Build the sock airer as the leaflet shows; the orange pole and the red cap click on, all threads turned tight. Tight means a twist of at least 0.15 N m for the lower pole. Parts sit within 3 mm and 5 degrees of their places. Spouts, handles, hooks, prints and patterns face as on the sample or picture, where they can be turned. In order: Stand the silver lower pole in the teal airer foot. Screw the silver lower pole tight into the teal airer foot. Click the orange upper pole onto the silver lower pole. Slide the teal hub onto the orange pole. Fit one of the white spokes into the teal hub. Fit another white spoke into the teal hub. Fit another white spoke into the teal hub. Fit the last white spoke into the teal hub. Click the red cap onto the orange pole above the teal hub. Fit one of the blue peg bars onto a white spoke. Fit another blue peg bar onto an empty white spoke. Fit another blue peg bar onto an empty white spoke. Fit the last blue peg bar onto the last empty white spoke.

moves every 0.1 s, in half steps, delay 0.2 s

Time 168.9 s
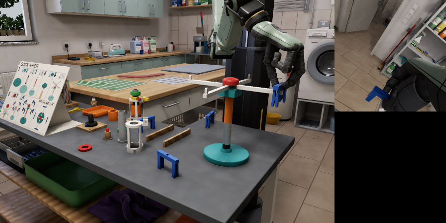C516 R578534431502600498578497437009t519542649i530570650m508570650r487552567e555515525

hold
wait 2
Rt501507498i500496499m500497499
Rt500499500i500499500m500499500
Ri500501500m500501500
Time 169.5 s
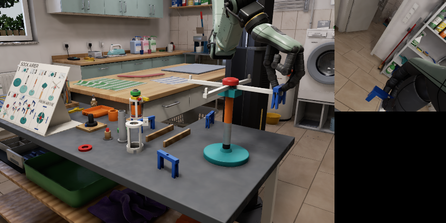C516 R578535431502600498578497437009t519542649i530570650m508570650r487552567e555515526

hold
Rt500500499i500501500m500501500
Rt500499500i500501500m500501500
Rt500495500i500506500m500505500r500500501
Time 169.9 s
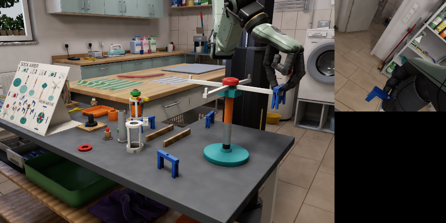C516 R578535431502600498578497437012t519540649i531571650m508572650r487552567e555515526

Rt500493500m500506499r500498505
Rt500495500i500505500m500504500r500499506
Rt501499500r500499506
Rr500499506
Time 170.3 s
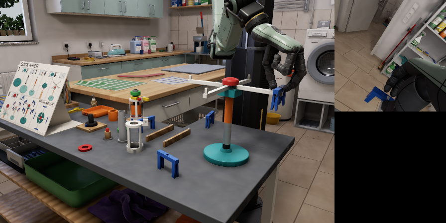C516 R578535431502600498578497437021t519536649i531576650m508576650r487551569e555515526

Rr500498505
Rr500498504
hold
hold
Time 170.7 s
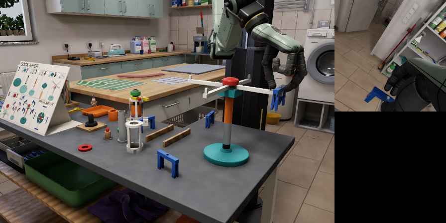C516 R578535431502600498578497437024t520534649i531578650m508578650r487549577e555515526

R500492500
R500482500
R500470500
R499462502
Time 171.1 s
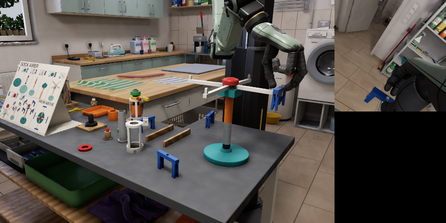C516 R578534431502600498578497437024t520535649i531578650m508578650r487548579e555515525

R500466500
R500478500
R500490500
R500496500
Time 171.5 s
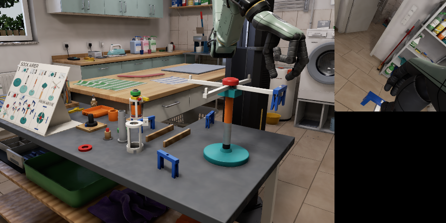C516 R578527431502600498578497437024t520535649i531578650m508578650r487548579e555513523

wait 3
Rt500495501i500507501m499496497
Rt499481503i497522503m498482483
Rt500465501i495536501m499475462
Rt500461498i491536497m500484453
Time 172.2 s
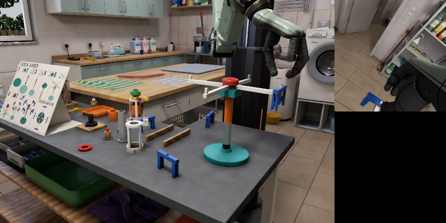C516 R578526431502600498578497437025t520534649i531579650m508577649r487548579e555513522

Rt501471496i493524495m501494461
Ri494511497m501500480
Rm501500492
hold
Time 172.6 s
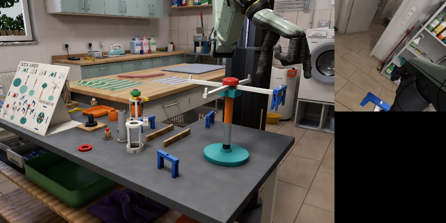C516 R578526431502600498578497437076t519492649i522621650m507553598r487548579e555513522

hold
R497500501t499502501i500496501
R487498501500502500500t499509501i500492501
R468498499i500491501
R439496497502502501500t500505501
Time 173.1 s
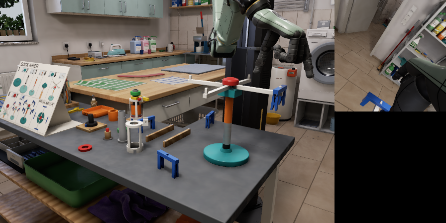C516 R578526431502600498578497437082t520487647i519624649m508553590r487548579e554513522

R415494494502504501500
R400492494500506500500
R393492496500506500500
R391492493500506500500
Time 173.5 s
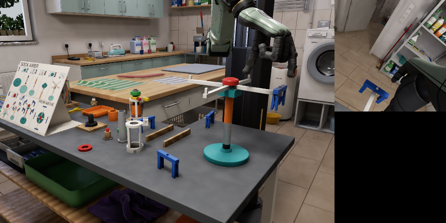C516 R566525431502600498576498435070t519495649i519615650m508553590r487548579e549512521

R391492493502504501500
R393492494501504503500
R393492494499506502500t500502499
R393500496501506503500t500499500i500499501
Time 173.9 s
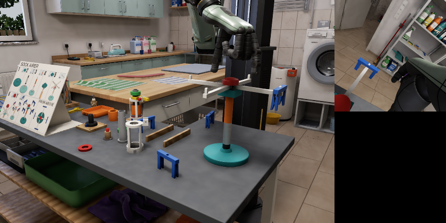C516 R542524430502600499574498432070t519495649i519615650m508553590r487548579e539509519

R393510494501506503500t500504501i500494501m500499498r500500499
R400530494t500501500i500499500m500499500r500500501
R410552494500504500500t500501500i501500500
R429574495499506502500t500506501i500495501m500500498r500500498
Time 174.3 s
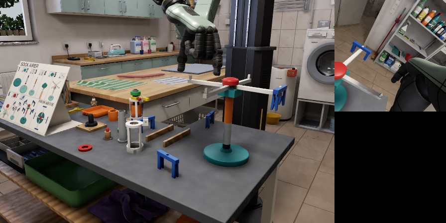C516 R518524429501600499571498429068t519495649i519613651m508553590r487548579e527504516

R450590496501506503500t500513501i500487501m500499496r500500496
R472602500501506503500t500514501i500486501
R489606500499506502500t501510500m500500496r500500496
R498610499499506502500t500489498i500514498m500501503r500500503
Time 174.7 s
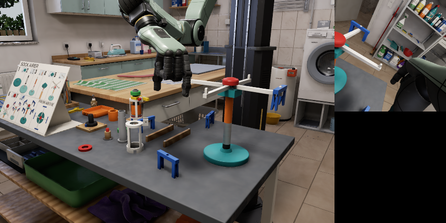C516 R501539428502600500568499427057t519503650i520606651m508552587r487548577e521501517

R502610501499506504500t500487498
R502604501
R503594499499504502500i500504500
R503568499r500500501
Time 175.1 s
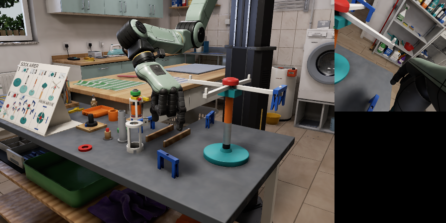C516 R499563428501600501565500424061t520501649i520611650m508552588r487548578e522504520

R504542500497502501500
R504520500497502501500
hold
hold
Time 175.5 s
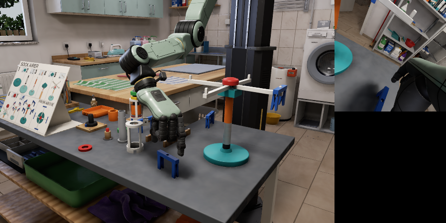C516 R499579428501600500563500423066t519498648i520615650m508552589r487548580e521503518

hold
hold
hold
R500506500
R500514500
